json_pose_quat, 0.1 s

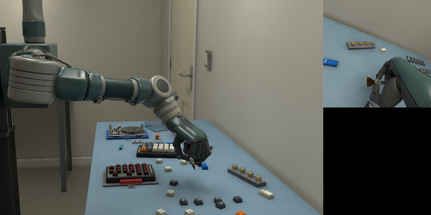R 522 -400 907, 1 1 -100, 87 -50 0, 3, tips 18 33 106, 18 58 108, 6 45 65, -10 42 59, -21 41 53. Base. Camera 297 -1285 1246, 15 97 -20, 99 -15 1
{"arm": {"position": [0.522, -0.400, 0.907], "rotation": [0.001, -0.866, -0.500, -0.004], "gripper": 0.003, "thumb": [0.018, 0.033, 0.106], "index": [0.018, 0.058, 0.108], "middle": [0.006, 0.045, 0.065], "ring": [-0.010, 0.042, 0.059], "little": [-0.021, 0.041, 0.053]}, "base": [0.000, 0.000, 0.000]}

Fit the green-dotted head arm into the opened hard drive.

{"arm": {"position": [0.507, -0.360, 0.909], "rotation": [0.001, -0.927, -0.374, 0.001], "gripper": 0.001, "thumb": [0.018, 0.034, 0.105], "index": [0.019, 0.054, 0.106], "middle": [0.006, 0.045, 0.064], "ring": [-0.010, 0.043, 0.057]}}
